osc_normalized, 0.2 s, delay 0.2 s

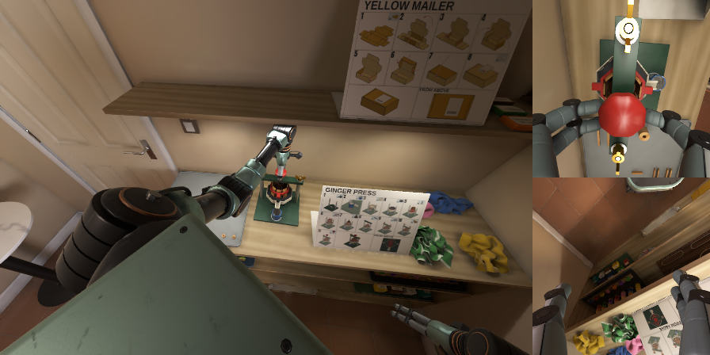R 421 -268 1036, 25 0 -97, 0 100 0, 126, tips 0 -75 146, 12 74 147, -12 74 147. L 594 389 1086, 0 0 -100, -83 -55 0, 46, tips 0 34 134, 12 -29 131, -12 -29 131. Base. Head 41 48. Camera 115 55 1705, 50 44 -74, 66 -75 0

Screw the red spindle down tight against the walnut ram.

[0.000, 0.000, 0.000, 0.000, 0.000, 0.000, -1.00, 0.000, 0.000, 0.000, 0.000, 0.000, 0.000, 0.000, 0.000, 0.000, -0.002, -0.005, -0.001, -0.010, 0.007, -0.623, 0.50, 0.000, 0.000, 0.000, 0.000, 0.000, 0.000, 0.000, 0.000, 0.000, 0.000, 0.000, 0.000, 0.000, 0.000]
